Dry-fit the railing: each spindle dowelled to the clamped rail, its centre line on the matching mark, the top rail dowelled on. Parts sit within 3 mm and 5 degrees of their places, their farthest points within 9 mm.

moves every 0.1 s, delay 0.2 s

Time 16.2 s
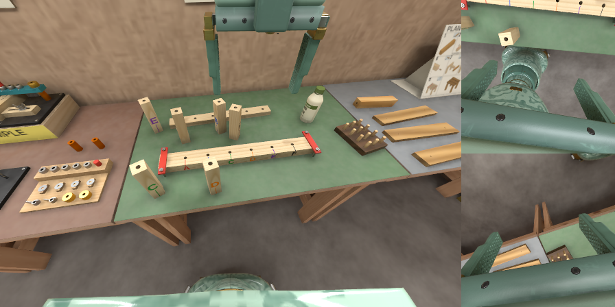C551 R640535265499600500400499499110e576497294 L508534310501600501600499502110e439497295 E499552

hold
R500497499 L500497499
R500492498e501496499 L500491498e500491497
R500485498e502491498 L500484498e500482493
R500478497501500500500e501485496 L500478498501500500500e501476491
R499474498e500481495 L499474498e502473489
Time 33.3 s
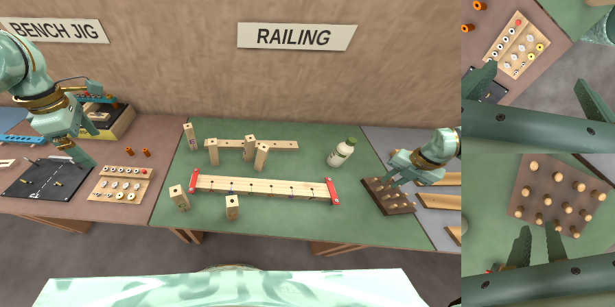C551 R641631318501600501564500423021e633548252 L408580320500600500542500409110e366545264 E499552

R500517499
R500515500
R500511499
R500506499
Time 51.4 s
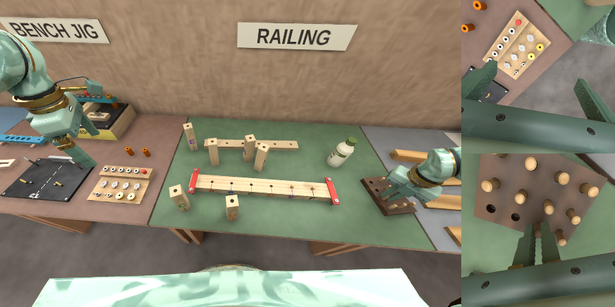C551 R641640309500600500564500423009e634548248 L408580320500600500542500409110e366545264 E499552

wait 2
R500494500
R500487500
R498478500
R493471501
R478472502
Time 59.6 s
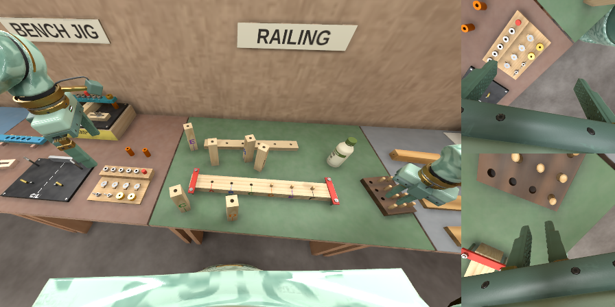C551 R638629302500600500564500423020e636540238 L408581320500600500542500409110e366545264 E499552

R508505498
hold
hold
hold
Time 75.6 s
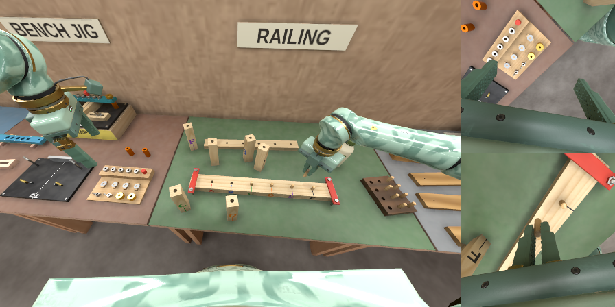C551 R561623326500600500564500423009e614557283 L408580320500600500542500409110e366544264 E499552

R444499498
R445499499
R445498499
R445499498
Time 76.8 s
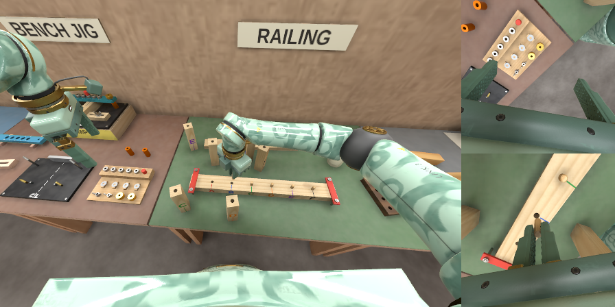C551 R500627325500600499564499423009e568567305 L408580320500600500542500409110e366544264 E499552

hold
hold
hold
R502500500
hold
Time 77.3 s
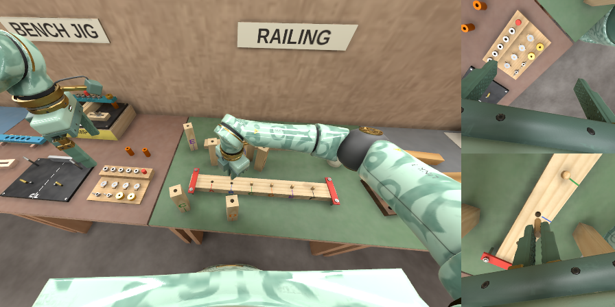C551 R500627325500600500564500423009e568567305 L408580320500600500542500409110e366544264 E499552

hold
R500499499
hold
R500500500
R499506500
R499512499
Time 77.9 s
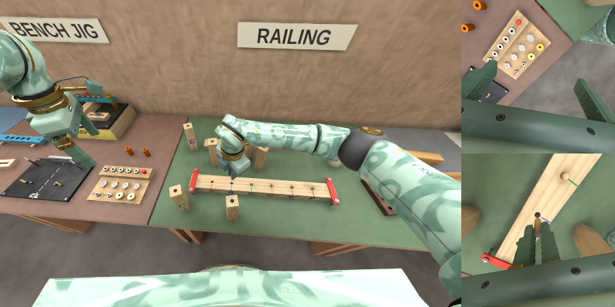C551 R500627326500600500564500423009e569567305 L408580320500600500542500409110e366544264 E499552

R499515499
R500515499
R500513499e499501499
R500511499e499499500
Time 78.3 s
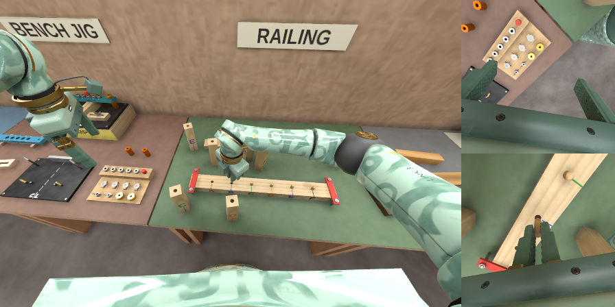C551 R499633325500600500564500423009e567570304 L408580320500600500542500409110e366544264 E499552

R500510500e499502499
R501512499
R501513499
R501514499
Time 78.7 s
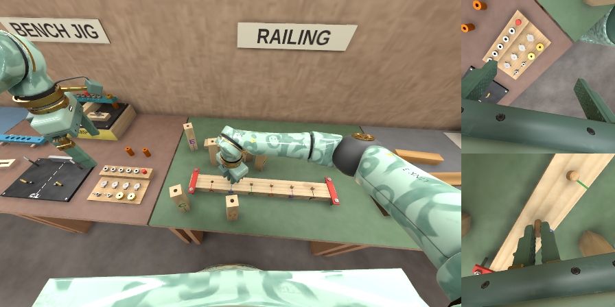C551 R499637326500600500564500423009e567570304 L408580320500600500542500409110e366545264 E499552

R501514499
R501513499
R501511499
hold
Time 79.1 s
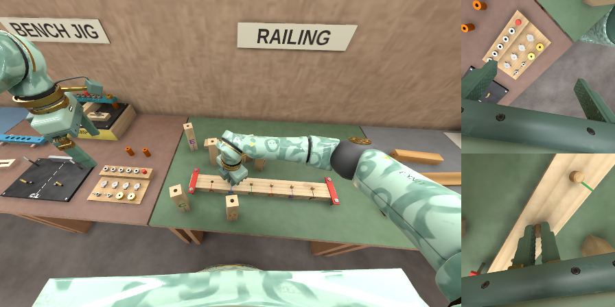C551 R499641326500600500564500423010e566572303 L408580320500600500542500409110e366545264 E499552

hold
hold
R501504499
R501500499500500500511
R501499499
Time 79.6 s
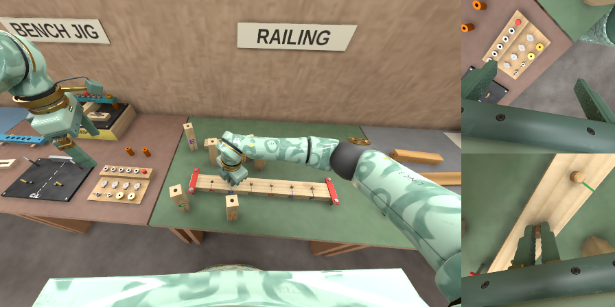C551 R499641326500600500564500423009e566572303 L408580320500600500542500409110e366545264 E499552

hold
hold
R500498500
R500491500
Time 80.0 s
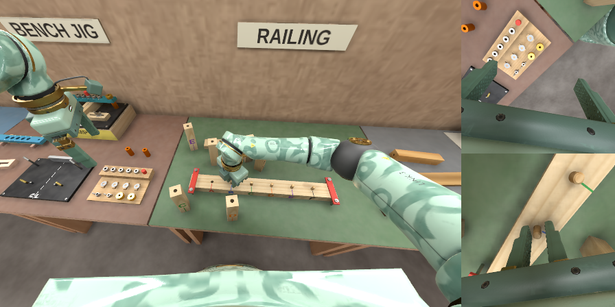C551 R500641325500600500564500423020e567572303 L408580320500600500542500409110e366545264 E499552

R501482499
R509473499
R519468499
R534475499499500500500
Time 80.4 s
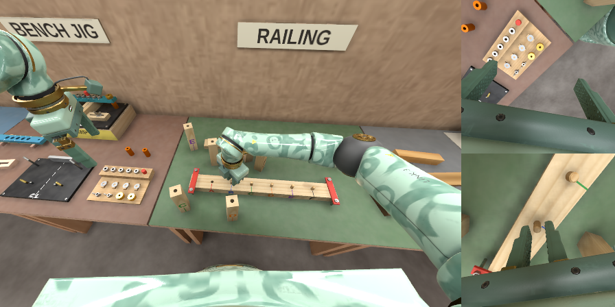C551 R501634325500600501564501423020e569568304 L408580320500600500542500409110e366545264 E499552

R548486498
R554495498
R556499498
R555500497
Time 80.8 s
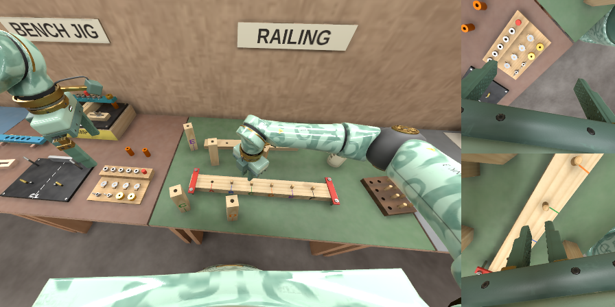C551 R519626324500600500564501423020e587563301 L408580320500600500542500409110e366545263 E499552

R555500498
R555501498
R555501498
R554500497
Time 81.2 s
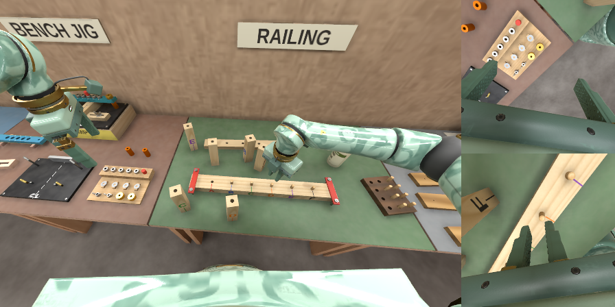C551 R544627323500600500564500423020e607560290 L408580320500600500542500409110e366545263 E499552

R555500497
R555500498
R555500498
R554501498
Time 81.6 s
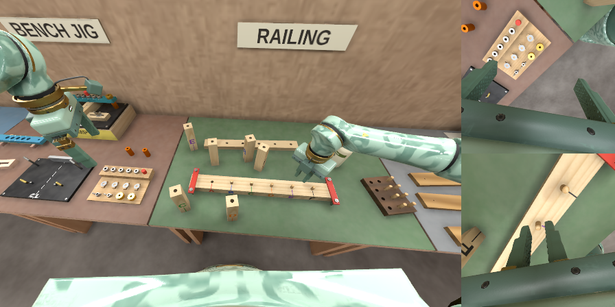C551 R568627322500600500564500423020e621555276 L408580320500600500542500409110e366545264 E499552

R554501498
R554500498
R554500498
R555500498
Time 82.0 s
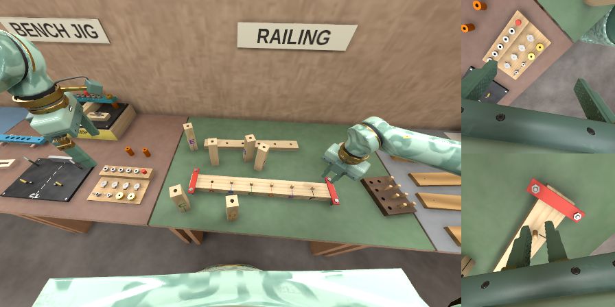C551 R591627321500600500564500423020e629551264 L408580320500600500542500409110e366545264 E499552

R554500498
R555500498
R554500498
R554501498
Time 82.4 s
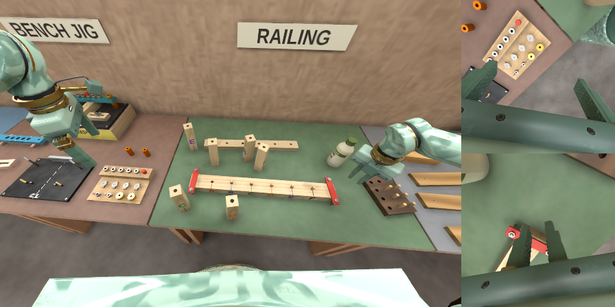C551 R616627320500600500564500423020e632547255 L408580320500600500542500409110e366545264 E499552

R554502497
R552503497
R546505499
R534507499
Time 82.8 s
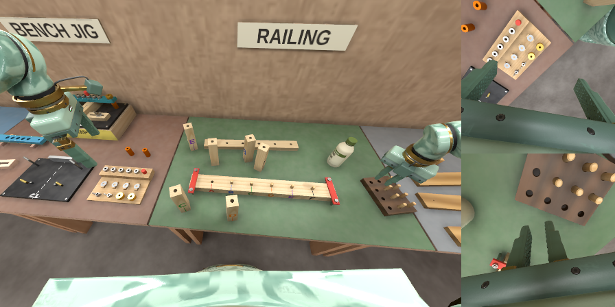C551 R639628319500600500564500423020e633547252 L408580320500600500542500409110e366545264 E499552

R520508499
R509505500
hold
hold
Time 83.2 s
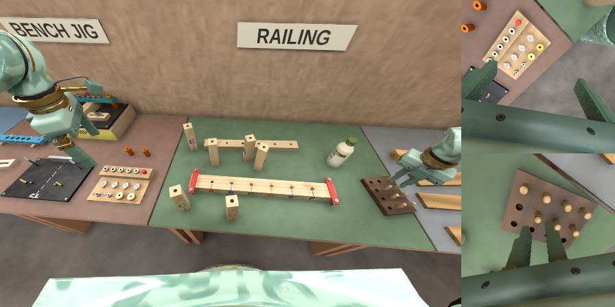C551 R650631319500600500564500423020e632548254 L408580320500600500542500409110e366545264 E499552

hold
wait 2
R499500499
hold
R499500500
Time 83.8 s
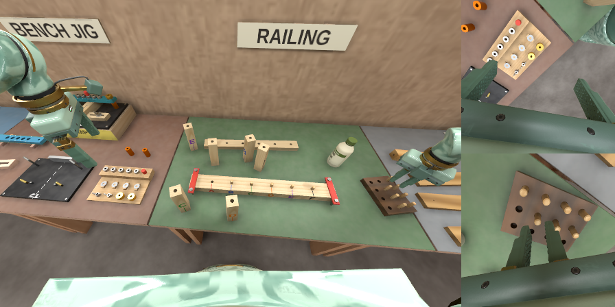C551 R649631319500600500564500423020e632548254 L408580320500600500542500409110e366545264 E499552

hold
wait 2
R500506499
R500513499e498502506
R500516499
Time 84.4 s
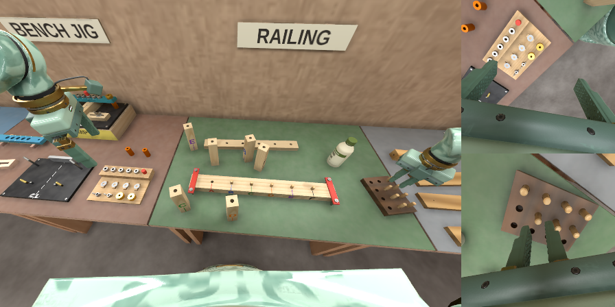C551 R649631319500600500564500423020e632548254 L408580320500600500542500409110e366545264 E499552

R500515500
R500514499
R500510500
R500506499
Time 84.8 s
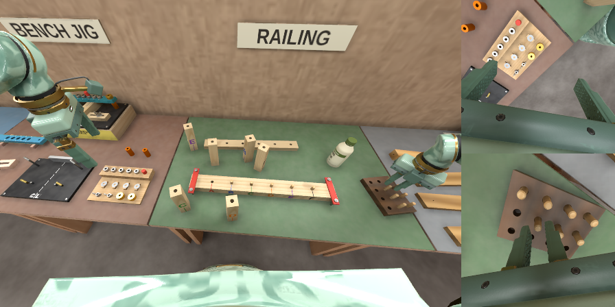C551 R649638319500600500564500423020e631551257 L408581320500600500542500409110e366545264 E499552

R500502499500500500500
hold
R500499500500500500479
hold
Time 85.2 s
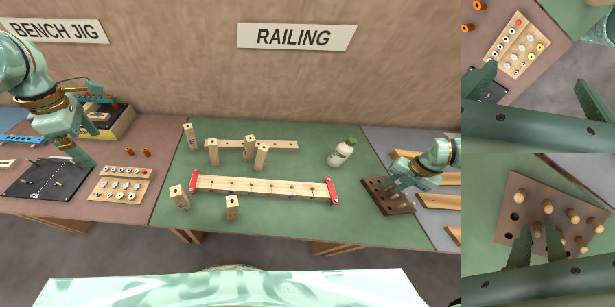C551 R649641319500600500564500423020e631552258 L408581320500600500542500409110e366545264 E499552

hold
hold
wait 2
R500494500
R500488500
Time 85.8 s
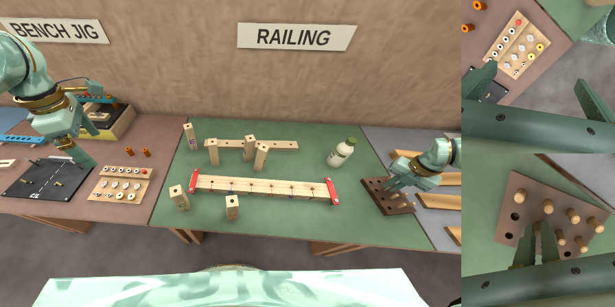C551 R649641319500600500564500423009e631552258 L408581320500600500542500409110e366545264 E499552

R498478500
R491471500
R475473501
R457480501
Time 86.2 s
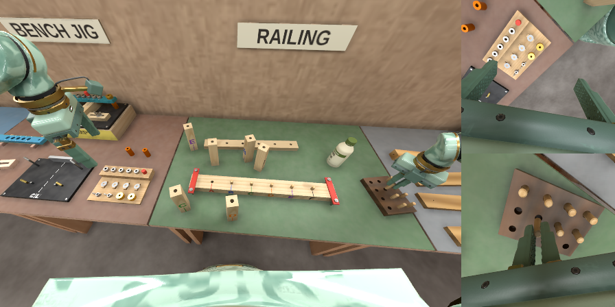C551 R648632319500600500564500423009e632548255 L408581320500600500542500409110e366545264 E499552

R448488501
R446493502
R445496503
R445497502
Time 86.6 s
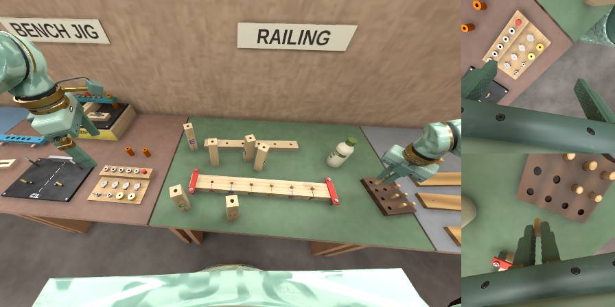C551 R627626320501600500564500423009e633546253 L408581320500600500542500409110e366545264 E499552

R445498502
R445498502
R445498502e491505523
R445498502
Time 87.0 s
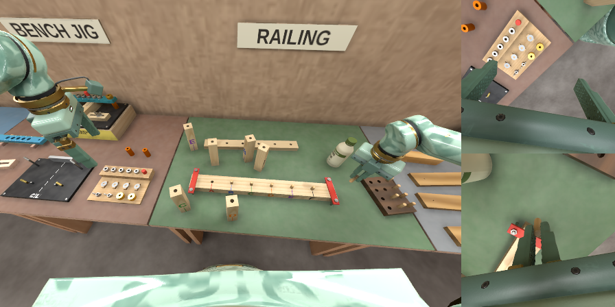C551 R603625321500600500564500423009e631549259 L408581320500600500542500409110e366545264 E499552

R445497502
R445497501
R445497502
R445497502
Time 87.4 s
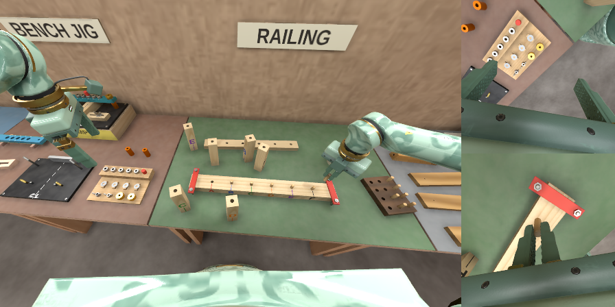C551 R579624322500600500564500423009e625552270 L408580320500600500542500409110e366545264 E499552

R446497502
R446497502
R445497502
R445498502
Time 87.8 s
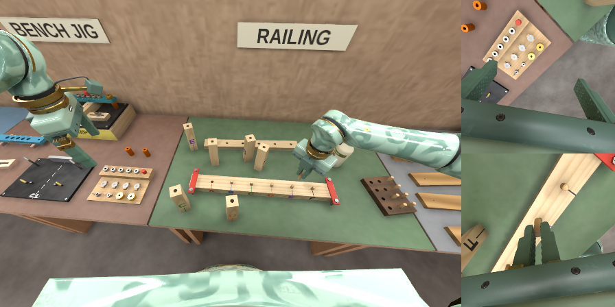C551 R555623323500600500564500423009e614556284 L408580320500600500542500409110e366545264 E499552

R445498502
R445497502
R446497502
R446497502
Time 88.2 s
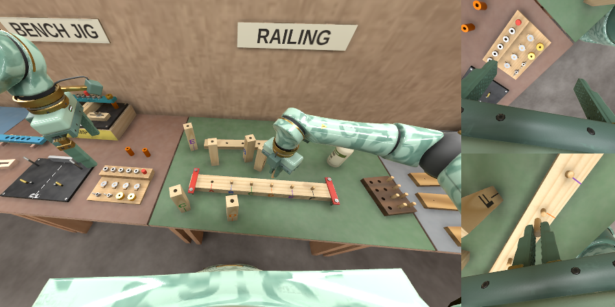C551 R531622325500600500564500423009e597560297 L408580320500600500542500409110e366545264 E499552

R446497502
R446497502
R445498502
R446500502
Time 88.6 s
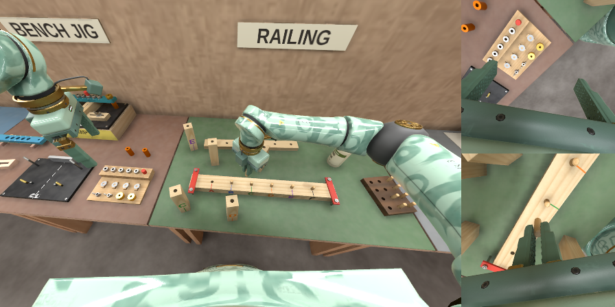C551 R507621326500600499564499423009e575561306 L408580320500600500542500409110e366545264 E499552

R449505502
R455510501
R469513501
R484513501
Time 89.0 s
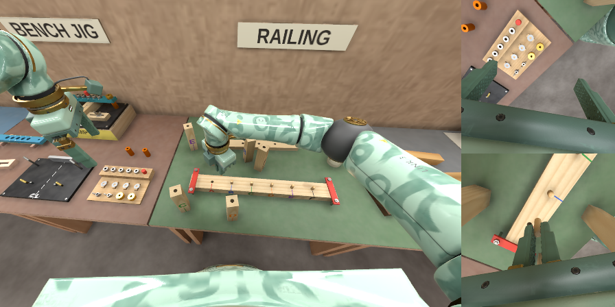C551 R485623327500600499564499423009e553562307 L408580320500600500542500409110e366545264 E499552

R495509500
hold
hold
hold
